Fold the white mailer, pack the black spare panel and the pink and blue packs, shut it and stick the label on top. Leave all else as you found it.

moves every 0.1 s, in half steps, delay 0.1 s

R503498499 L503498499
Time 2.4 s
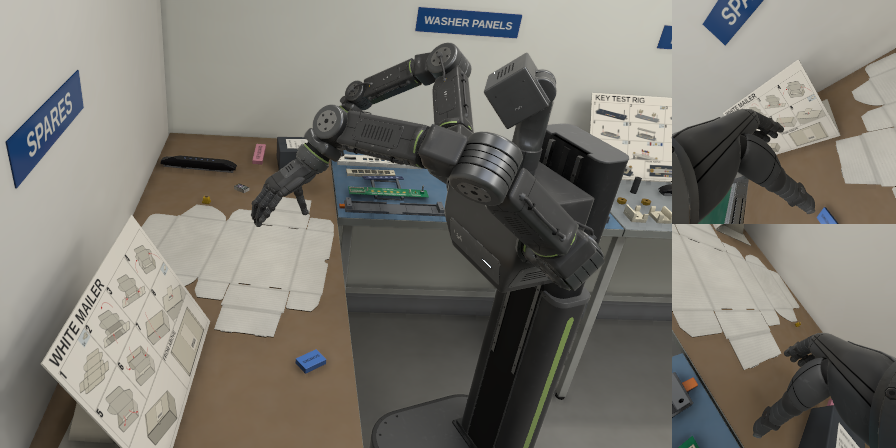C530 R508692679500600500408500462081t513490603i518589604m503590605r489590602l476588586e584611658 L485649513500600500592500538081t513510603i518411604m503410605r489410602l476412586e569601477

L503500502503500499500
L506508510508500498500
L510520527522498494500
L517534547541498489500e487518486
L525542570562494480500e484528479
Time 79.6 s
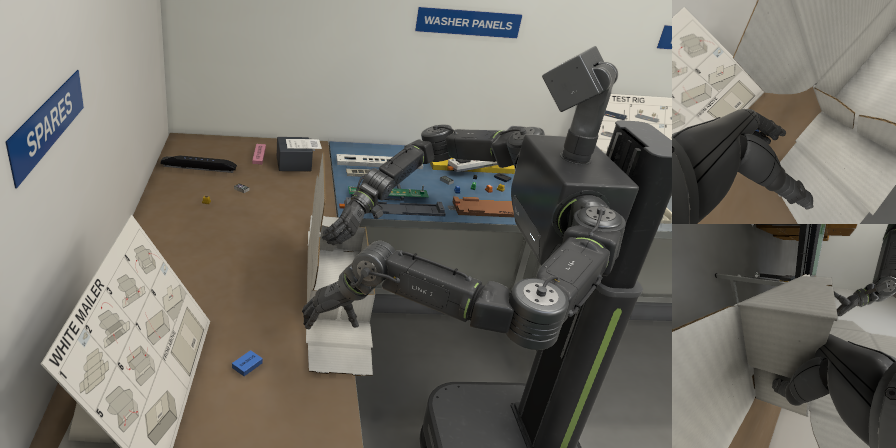C530 R512715599420560493509500400000t514535602i518546603m507544602r490564602l477565591e591676681 L515705503515598509597487477078t512507604i517418606m503415605r489414602l477417588e597659461

L491558504
L501546503
L503540502
L512530503
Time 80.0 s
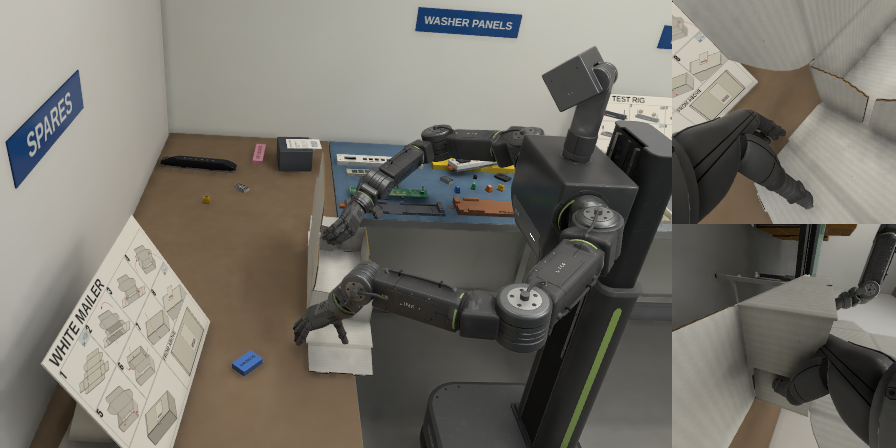C530 R512715599420560493509500400000t514535602i518546603m507544602r490564602l477565591e591676681 L511718504515598509597487478078t512507604i517418606m503415605r489414602l477417588e594664464

L521518503e512500491
L531510502i500497499
L536506502
L530506504
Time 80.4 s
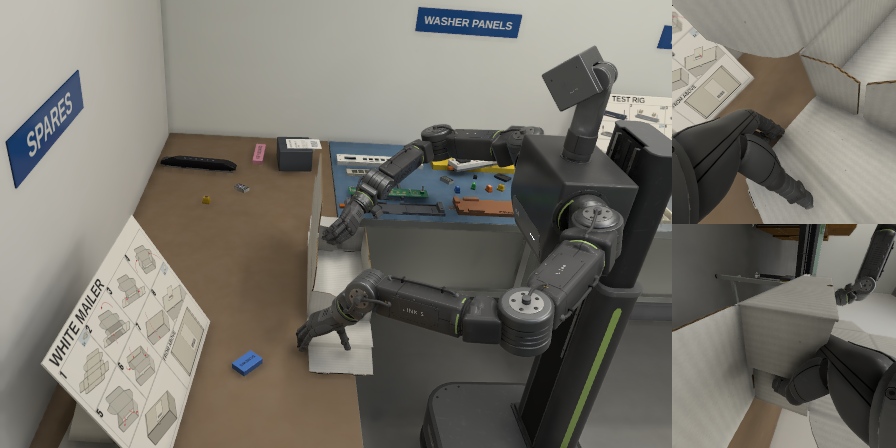C530 R512715599421561493509500400000t514535602i518546603m507545602r490564602l477565591e591676681 L513722504514599509597489478080t512507604i517415605m503414605r489414602l477417588e596664462

Li502499500
hold
Li503502500m500502501
Li503504500m500503501
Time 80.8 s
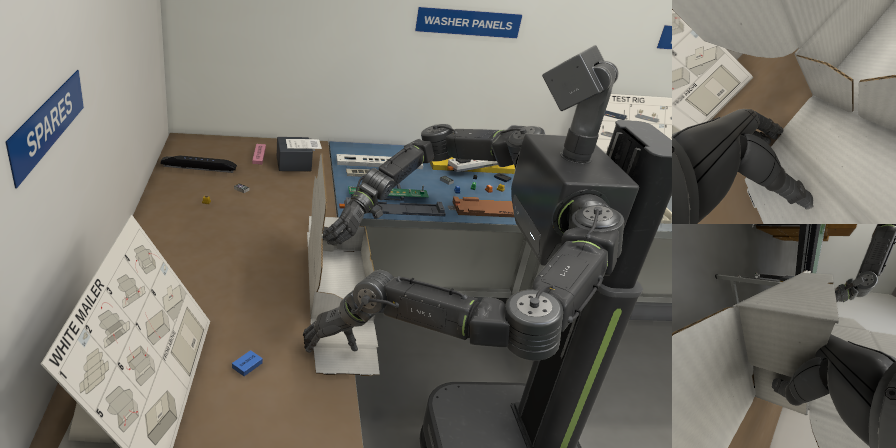C530 R512715599421561492509500400000t514535602i518546603m507545602r490564602l477565591e591675681 L516722504513599509597489478081t512507604i516412604m503413605r489414602l477416588e598664460

hold
L503496502i503505501m500504501
L504470498501504498500i502505502
L506454490504510505500i501506502m501504501
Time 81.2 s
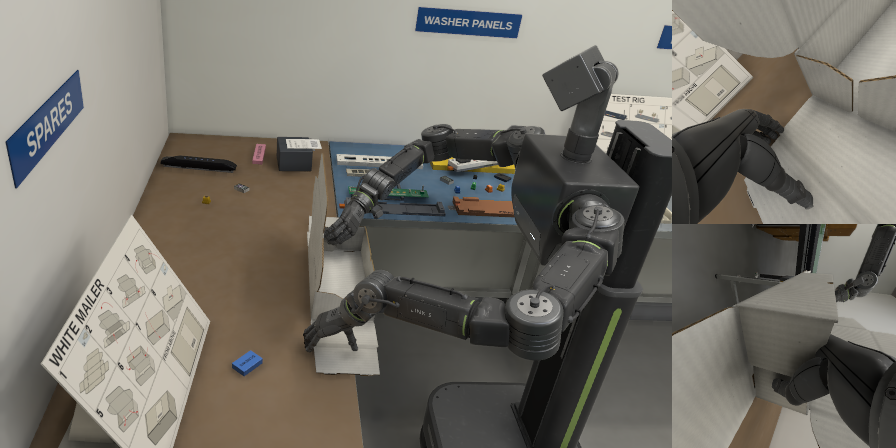C530 R512715599421560492509500400000t514535602i518546603m507545602r490564602l477565591e591676681 L516722504513599509597489478081t512507604i518413604m503413605r489414602l477416588e598664460

L511458476508520514500i499501501m500501500
L517478466512528523500i498498500m500499500
L524498458514534529500
L528504456514536531500
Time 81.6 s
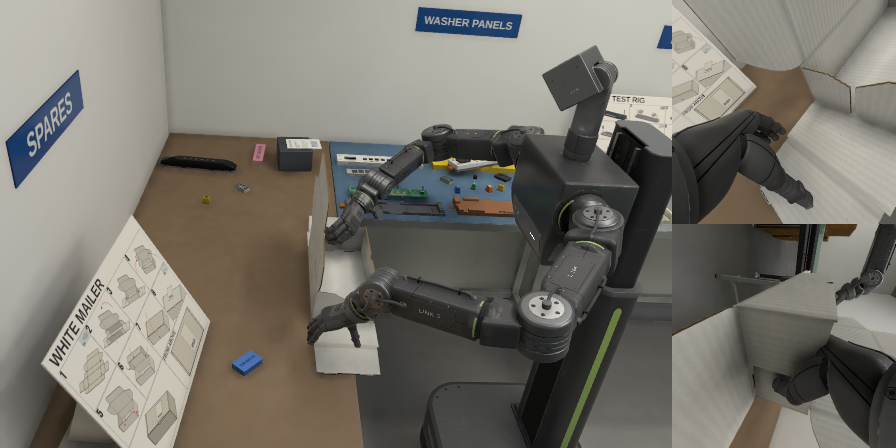C530 R512715599420560492509500400000t514535602i518546603m507545602r490564602l477565591e591676681 L518716501508599511595496469078t512507604i518416605m503416606r489414602l477416588e603663457

L528508456514536531500
L526508455514534531500
L526508455515534530500
L527508453514536531500
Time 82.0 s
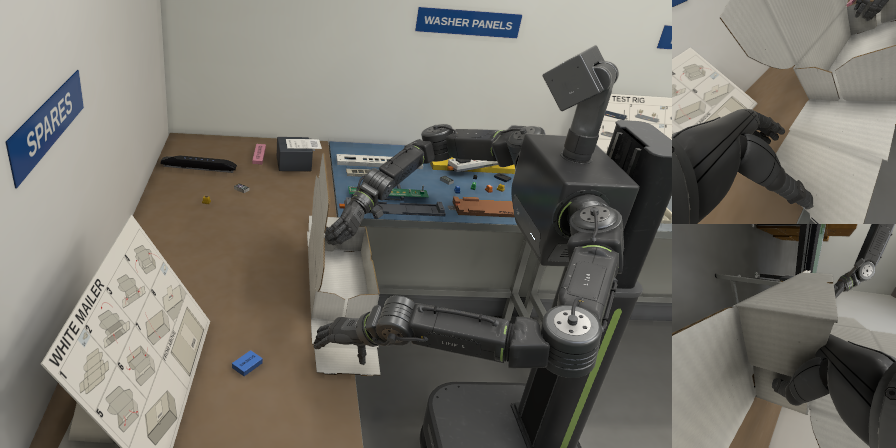C530 R512715599420560492509500400000t514535602i518546603m507545602r490564602l477565591e591676681 L521716495496598519587513453079t512507604i518415605m503415606r489414602l477416588e613665452

L528510451514536531500
L531514451513536533500
L535518451513534533500
L542524451512534535500
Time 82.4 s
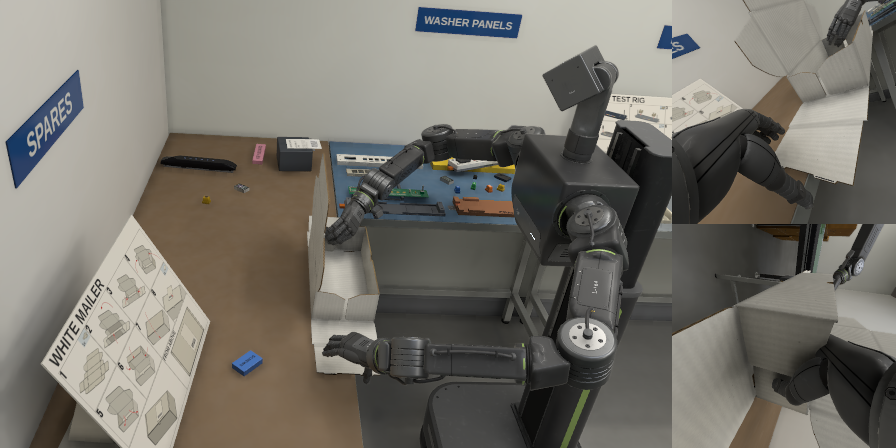C530 R512715599420560492509500400000t514535602i518546603m507545602r490564602l477565591e591676681 L525718487484594529572531438079t512507604i518415605m503415606r489414602l477416588e620670450

L553532445511532536500
L563542442509528537500e536542505
L576554440507520536500e547552506
L577564450504508533500e557558510
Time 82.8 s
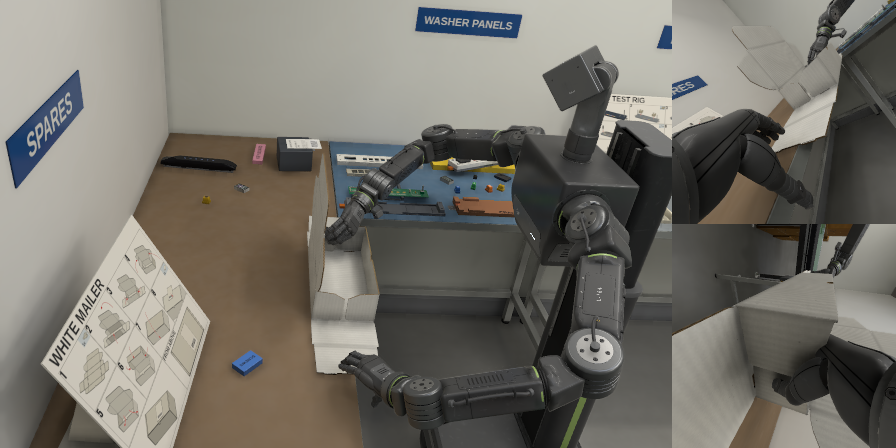C530 R512715599420560492509500400000t514535602i518546603m507545602r490564602l477565591e591676681 L532722478472587540551549429079t512507604i518415605m503415606r489414602l477416588e624676450

L561572470503488527500e565558512
L539568492502478517500e561552514
L519546504499480509500
hold
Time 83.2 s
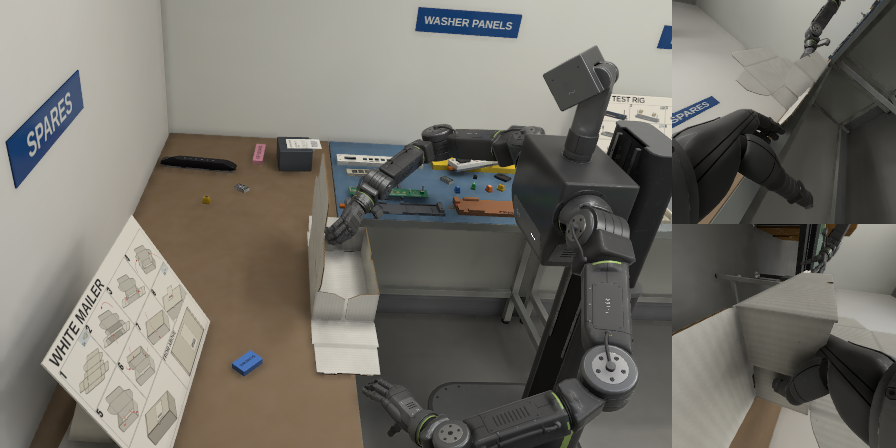C530 R512715599420560492509500400000t514535602i518546603m507545602r490564602l477565591e591676681 L543734470456579543540560431079t512507604i518415605m503415606r489414602l477416588e635685452

L501504503499496502500
hold
hold
hold
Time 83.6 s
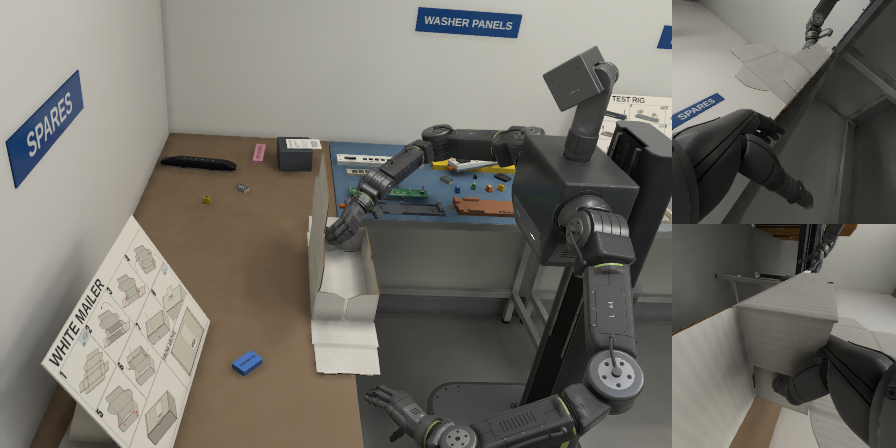C530 R512715599420560492509500400000t514535602i518546603m507545602r490564602l477565591e591676681 L544737470452578541543561433079t512507604i518415605m503415606r489414602l477416588e637687452

hold
hold
L502498504
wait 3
L494498522t500498500i500502500m500501500r500501500l500502501
L489496542t500495500i500505500m500504500r500504500l500505502e504516509
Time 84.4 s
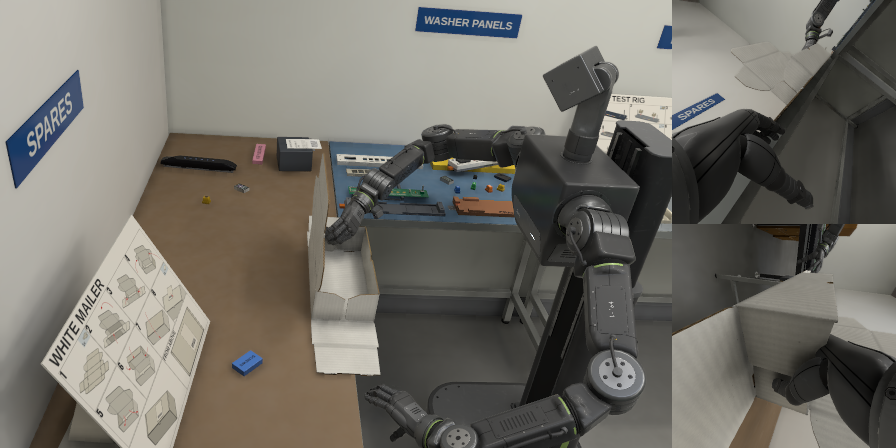C530 R512715599420560492509500400000t514535602i518546603m507545602r490564602l477565591e591676681 L544736471452578541543561433079t512507604i518415605m503415606r489414602l477416588e638687452

L486484557t500495500i500505500r500504500e508518509
L488468558t500496500i500505500m500504500r500504500l500503501e513512505
L492446551t500496500i500504500m500504500r500504500e514502499
L494430543m500504500r500504500e516494496
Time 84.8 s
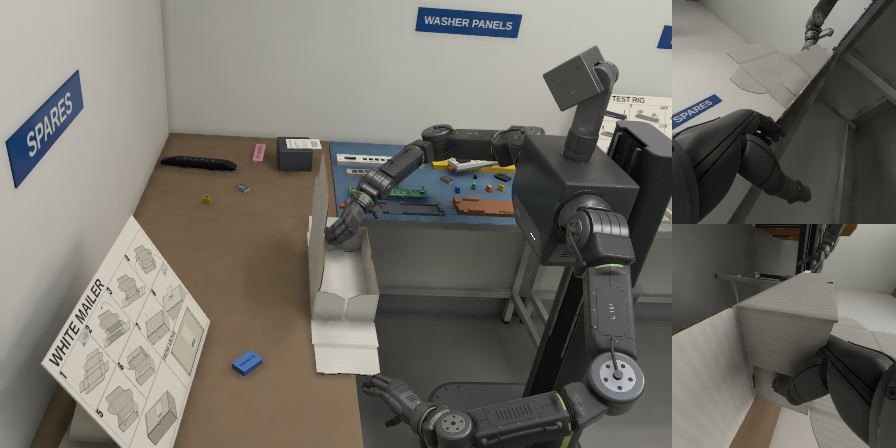C530 R512715599420560492509500400000t514535602i518546603m507545602r490564602l477565591e591676681 L542735478453578540543561433069t512501605i518421605m503419606r489418602l477423591e639689453

L496418539500502500500t500492501i501502500m501499500r500504500e513488494
L494414538501504498500t500499500i501496500m501499500e504478489
L492418542503508499500e494474487
L489422542505514499500i502493499m501499499
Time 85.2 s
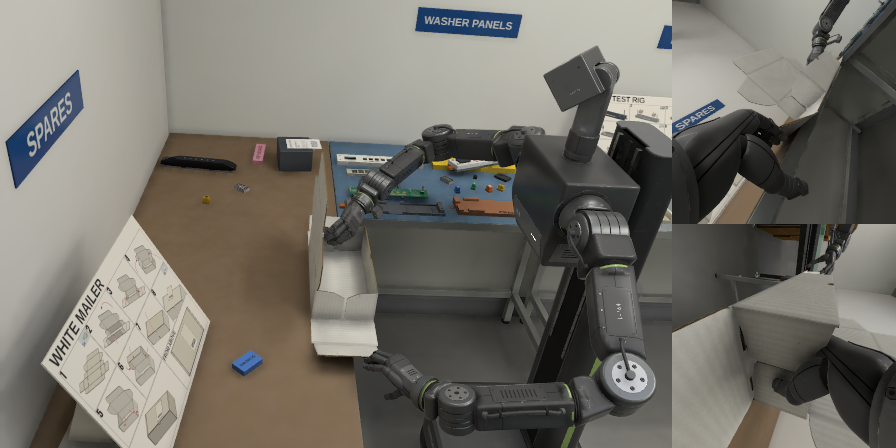C530 R512715599420560493509500400000t514535602i518547603m507544602r490564602l477565591e591676681 L541722483453578541543561433057t512496605i517428606m503424606r489423602l478425591e641687452

R499508502501502503500 L488426549507518500500i502494499
R499504502501504503500 L488428553508520498500
R499500502 L488432560508518498500i501497499
R499496502501504503500 L491438560508518498500
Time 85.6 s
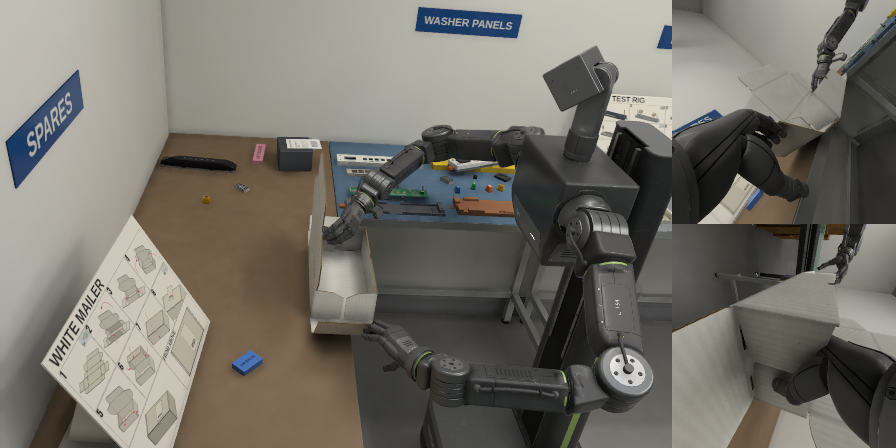C530 R512715599420560493509500400000t515535602i519547603m507544602r490564602l477565591e591676681 L540711490456577547538563432063t512498605i518423605m504423605r489423602l478425591e638684451

L495458545
L499478525504508500500i500499500
hold
Li499500501
